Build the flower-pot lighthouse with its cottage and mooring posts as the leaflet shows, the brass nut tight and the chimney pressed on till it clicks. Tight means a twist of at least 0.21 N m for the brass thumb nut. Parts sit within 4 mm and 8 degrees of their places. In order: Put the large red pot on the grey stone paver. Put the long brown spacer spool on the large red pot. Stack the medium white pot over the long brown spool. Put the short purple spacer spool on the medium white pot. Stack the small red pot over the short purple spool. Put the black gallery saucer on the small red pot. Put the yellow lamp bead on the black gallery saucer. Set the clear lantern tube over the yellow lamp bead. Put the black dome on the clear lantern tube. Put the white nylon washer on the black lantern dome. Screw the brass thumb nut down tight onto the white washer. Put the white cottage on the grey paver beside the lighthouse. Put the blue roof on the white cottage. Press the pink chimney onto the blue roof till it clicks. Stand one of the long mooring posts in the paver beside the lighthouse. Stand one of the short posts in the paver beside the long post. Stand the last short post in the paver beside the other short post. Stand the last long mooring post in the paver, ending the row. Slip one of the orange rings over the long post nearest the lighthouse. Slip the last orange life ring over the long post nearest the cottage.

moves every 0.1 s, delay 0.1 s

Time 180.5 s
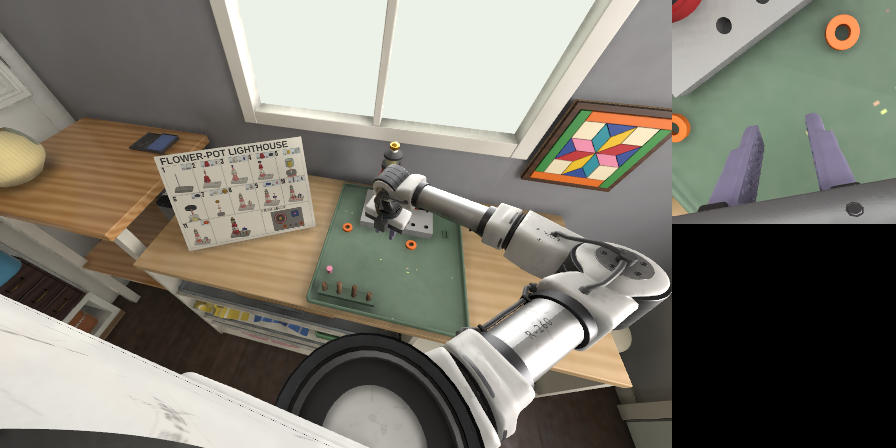C550 R531648365509599513581501441034e585572291

R452509476495511504500
R452509477496510504500e488518519
R453509478496510504500
R455509480496509504500
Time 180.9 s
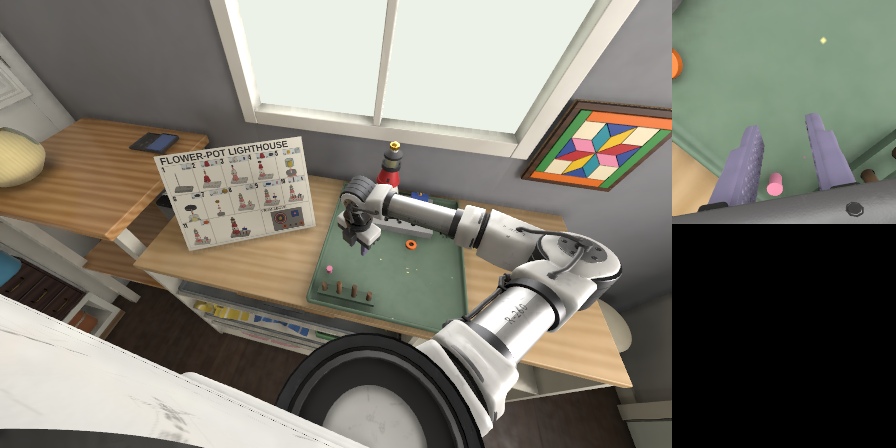C550 R510652354505600505570501429034e580577299

R462507483497508503500
R472505487498506502500
R483503493499503502500
hold
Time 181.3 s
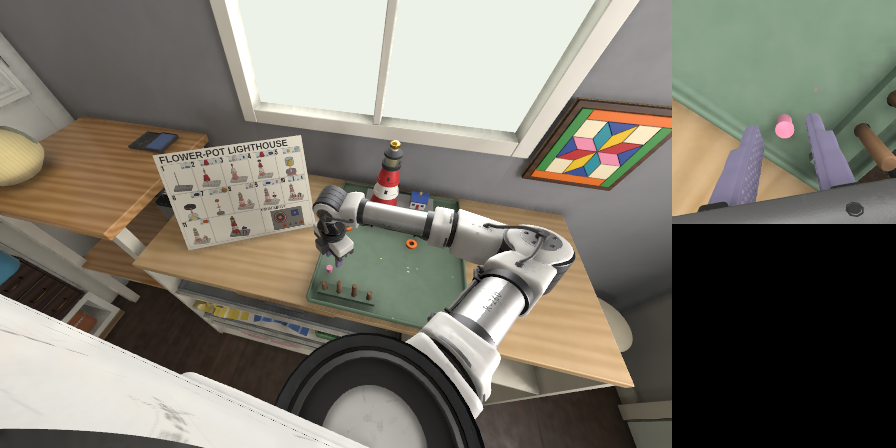C550 R494654346501600501561500421034e574583306

R499500499
R500500500500500500500
R500500500
hold
R500505499
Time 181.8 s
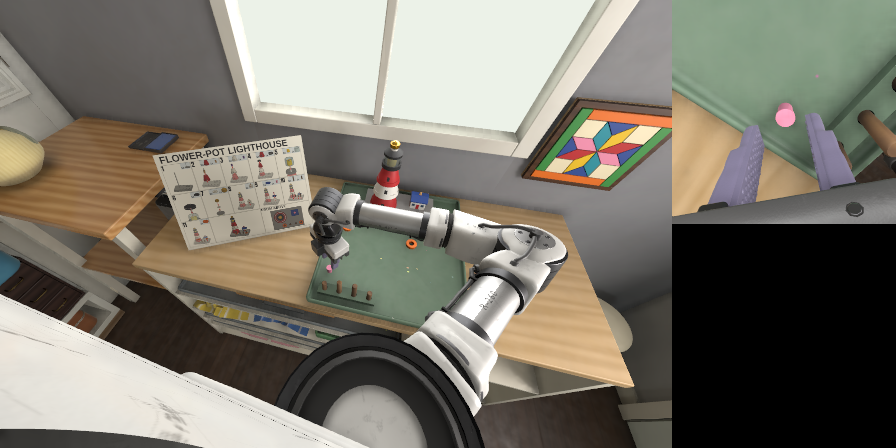C550 R492654346500600500560500420034e574583307

R498513499
R498519499
R498522499
R500520499
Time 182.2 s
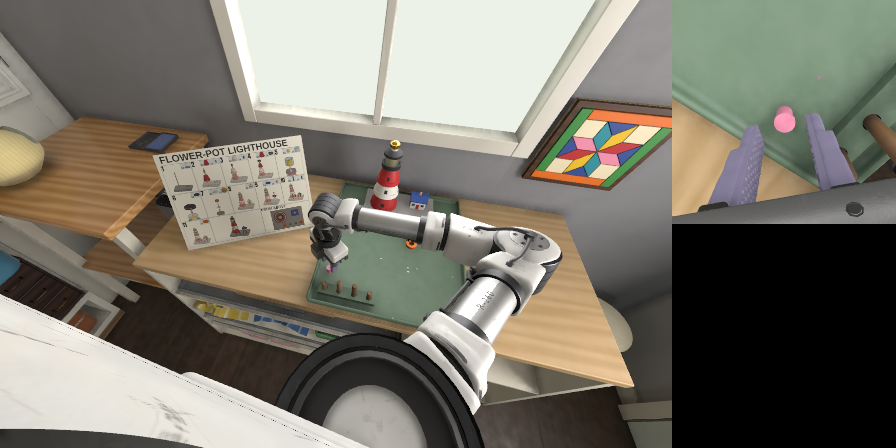C550 R492659345500600500560500420034e573586307

R500514500
R500508500
R500503500
hold
